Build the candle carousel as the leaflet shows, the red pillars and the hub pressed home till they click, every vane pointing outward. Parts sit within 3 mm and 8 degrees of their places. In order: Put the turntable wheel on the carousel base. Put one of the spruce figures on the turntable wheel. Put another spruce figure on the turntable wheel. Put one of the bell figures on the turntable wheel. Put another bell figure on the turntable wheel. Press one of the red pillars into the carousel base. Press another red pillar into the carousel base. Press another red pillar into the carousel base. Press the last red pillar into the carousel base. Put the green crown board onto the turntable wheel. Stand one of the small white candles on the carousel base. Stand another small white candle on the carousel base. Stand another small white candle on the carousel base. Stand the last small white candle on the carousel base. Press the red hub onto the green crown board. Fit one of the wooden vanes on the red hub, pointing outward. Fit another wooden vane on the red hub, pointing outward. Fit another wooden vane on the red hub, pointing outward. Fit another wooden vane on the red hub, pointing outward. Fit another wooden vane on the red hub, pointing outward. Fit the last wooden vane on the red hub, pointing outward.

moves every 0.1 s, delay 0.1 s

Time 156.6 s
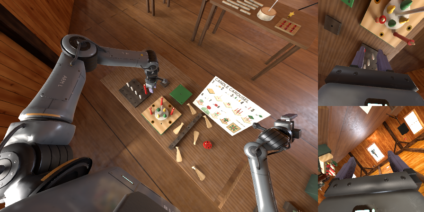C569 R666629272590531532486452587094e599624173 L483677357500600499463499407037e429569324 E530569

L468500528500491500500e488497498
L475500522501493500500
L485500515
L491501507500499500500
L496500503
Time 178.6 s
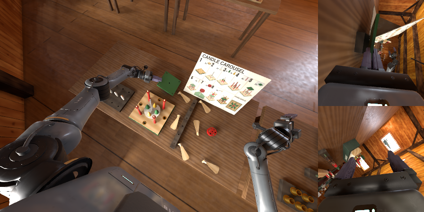C569 R665629272589532533485452586094e598625172 L507674371595525484523404486007e427607313 E530569

R476498506505489506500 L497465498499500499500
R469497508506487507500 L495457494498500497500
R466495509505485508500 L491455486498501496500
R465494509505484509500e467522490 L486457478498501496500
R465495508505485510500 L482462470498501495500
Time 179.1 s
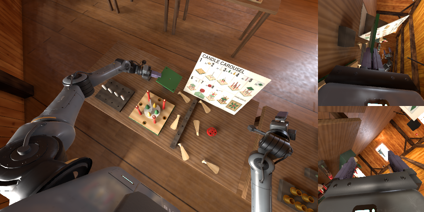C569 R651627276575538554474442577094e585634163 L504654367596522483520403488007e403600311 E530569

R465496507504485510500 L479468464498501495500
R465495507504484510500e464521522 L478472463498501495500
R465495508503484510500e475514528 L478474463497501495500
R465495508502485511500e489507531 L478475463497501495500
R464495508501484511500e503500527 L477475462498501495500
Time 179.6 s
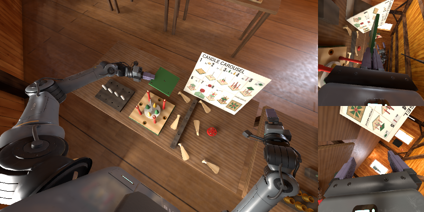C569 R631624280548545575465431563094e570644174 L492638347597514482513401493007e378594297 E530569

R463495508501484511500e517493517 L477474462498501495500
R463495507500484512500e532485502 L477474461497501496500
R464495506499484512500e540479490 L477475461497501496500
R464495506499484511500e540476487 L478478462498501495500
R463495506498483511500e538475488 L480490467498501495500
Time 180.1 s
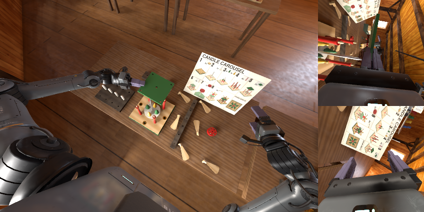C569 R611621284515551585464423552094e584636174 L479624326598506481506400497007e363572288 E530569

R462494506497483511500e536473492 L484503474498501496500
R463493505497484511500e532473495 L490515483498500497500
R463493505497484511500e529473497 L495522491499500498500
R463494504496484511500e527473501 L498519496
R464494504496484510500e525473506 L499511499500500499500
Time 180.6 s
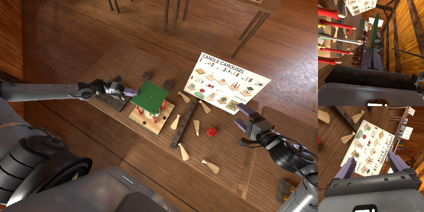C569 R588618286475555580466418546094e601622172 L472630315598500480500400500007e362572287 E530569

R463493504495483510500e522474510 L499505501
R463493503495484510500e519475514
R464493503494484509500e517476518
R464494503493484509500e515477522
R465493503493484508500e512478525
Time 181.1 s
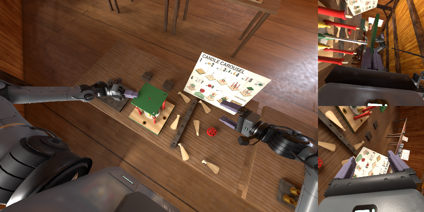C569 R568615288444556561467417545094e611609180 L472631315598500480500400500007e362573287 E530569

R465493502493484508500e509479527
R465493501492484508500e506480529 L500500500
R466494501492484507500e504480532
R466497500491485506500e502480533
R466499499491485505500e499482533
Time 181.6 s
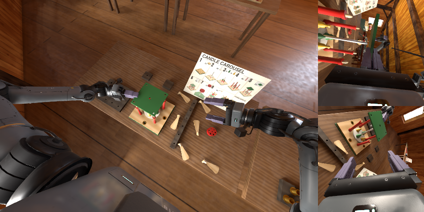C569 R551612289424554536465419547094e614598197 L472631315598500480500400500007e362574287 E530569

R466503499491485505500e497481534
R468506498491485505500e495481533
R474507497492487503500e494483529
R480507498493490502500e494486523
R486506499496494501500e495493514
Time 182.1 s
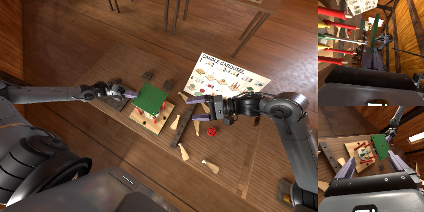C569 R533615287414550503458425550094e611589213 L472631315598500480500400500007e362574287 E530569

R492504500
R496502499
hold
R500500500
hold
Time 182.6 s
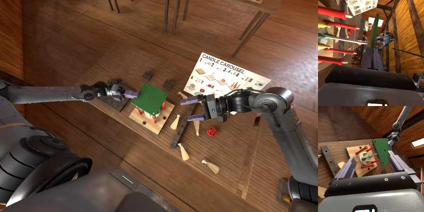C569 R531616287414550501457425550094e610589215 L472631315598500480500400500007e362574287 E530569

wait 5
L500504499499500498500
L500508499
L501509499499500498500
L501508500
L500507500
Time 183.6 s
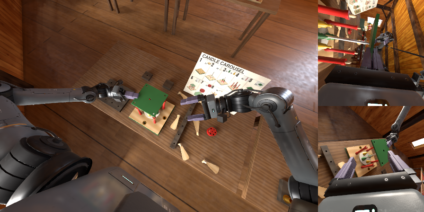C569 R531616287414550501457425550094e610589215 L472635315598497480498400501007e363578286 E530569

L500507500
L500507500
L500505500
L500504500
hold
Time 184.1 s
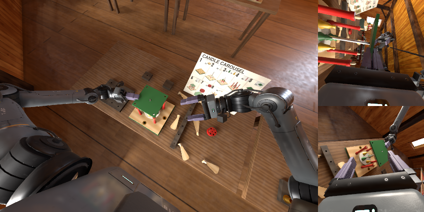C569 R531616287414550501457425550094e610589215 L472638315598496480496400501007e363582286 E530569

L499502500500500502500
hold
hold
hold
L500498500
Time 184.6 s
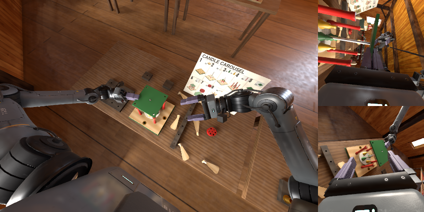C569 R531616287414550501457425550094e610589215 L472638315598496480496400501007e363581286 E530569

L500495500
L499496499
L499500499
L500503499
L501504500
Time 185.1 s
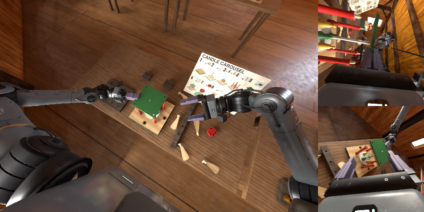C569 R531616287414550501457425550094e610589215 L472637315598497480498400501007e363580286 E530569

L500504500
hold
hold
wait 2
L500498500
L500495500
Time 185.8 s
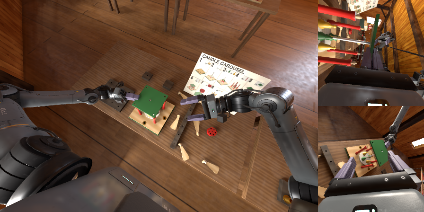C569 R531616287414550501457425550094e610589215 L472638315598497480497400501007e363581286 E530569

L501496501
L501500502
L501503501
L501504500
L500503500
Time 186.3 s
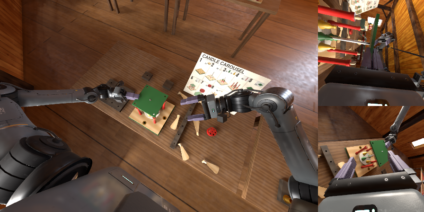C569 R531616287414550501457425550094e610589215 L472638315598498480498400501007e363581286 E530569

hold
hold
hold
hold
L500508500500501500500
L499515500501501501500
